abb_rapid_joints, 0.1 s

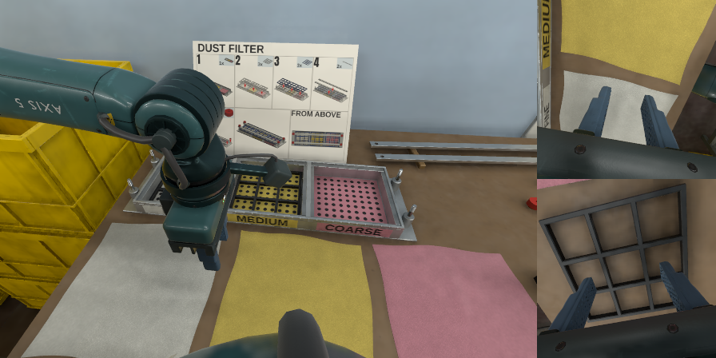R joints 73 101 -86 105 -91 77 -84, 307 -533 42, 0 -1 -100, 100 -2 0, 76. L joints 107 37 -98 131 -78 83 2, 307 102 142, 0 0 -100, -100 1 0, 37. Torso joints 271. Base. Head 6 43. Camera 112 8 464, 73 7 -68, 10 -100 0
T_ROB_R: MoveAbsJ [72.9,100.6,-86.0,105.4,-90.8,76.9,-83.6], vmax, fine, tool0;
T_ROB_R: g_MoveTo 76.4;
T_ROB_L: MoveAbsJ [107.4,37.2,-97.6,130.9,-77.6,83.3,1.6], vmax, fine, tool0;
T_ROB_L: g_MoveTo 37.1;
Set_torso [271.0];
Set_base [0.0,0.0,0.0];
Set_head [5.6,43.0];

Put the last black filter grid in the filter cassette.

T_ROB_R: MoveAbsJ [72.7,100.4,-86.9,105.2,-91.1,75.8,-83.5], vmax, fine, tool0;
T_ROB_L: MoveAbsJ [107.3,37.2,-97.6,130.9,-77.7,83.3,1.6], vmax, fine, tool0;
Set_base [0.0,0.1,0.0];
